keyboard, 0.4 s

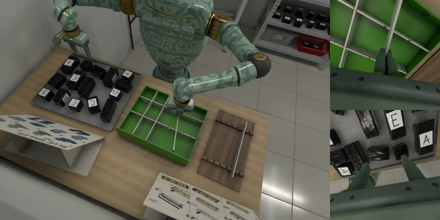R -388 699 711, 0 100 0, -93 0 37, 70. L 99 784 420, 1 100 0, 99 -1 -16, 3. Base. Camera 880, 4 87 49, 100 -4 0

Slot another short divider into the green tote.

L> a15 f12 w11 e13 x3
